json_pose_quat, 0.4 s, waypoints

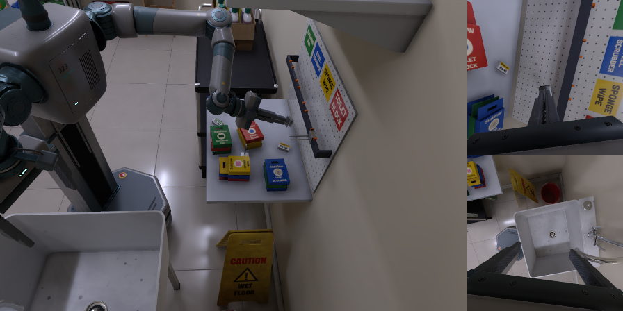R 387 -463 406, 0 0 -100, 0 -100 0, 128. L 801 188 212, 88 33 -33, 18 41 89, 3. Base. Camera 803 -638 974, -13 61 -78, 96 28 7
{"right": {"position": [0.387, -0.463, 0.406], "rotation": [0.001, -1.000, 0.000, 0.001], "gripper": 0.128}, "left": {"position": [0.801, 0.188, 0.212], "rotation": [0.404, 0.349, 0.737, 0.415], "gripper": 0.003}, "base": [0.000, 0.000, 0.000]}

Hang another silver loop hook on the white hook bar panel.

{"left": {"position": [0.818, 0.200, 0.292], "rotation": [0.405, 0.405, 0.584, 0.576], "gripper": 0.000}}
